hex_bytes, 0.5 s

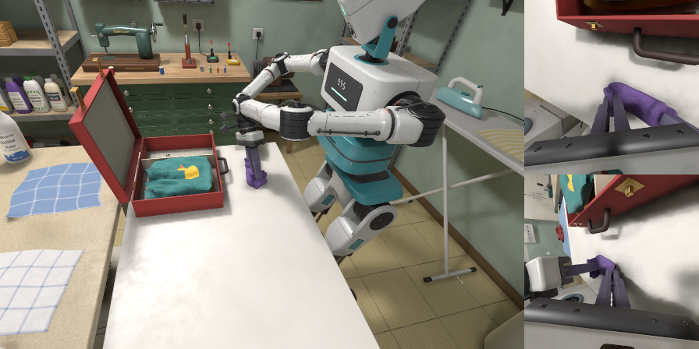R -4 648 899, 19 56 -81, 4 82 57, 4. L 28 647 789, 25 89 -38, -47 46 75, 9. Base. Camera 681, 4 63 78, 100 -7 0

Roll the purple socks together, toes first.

800800800800800800FFF7FF8337FD79280B7D9D93800800800
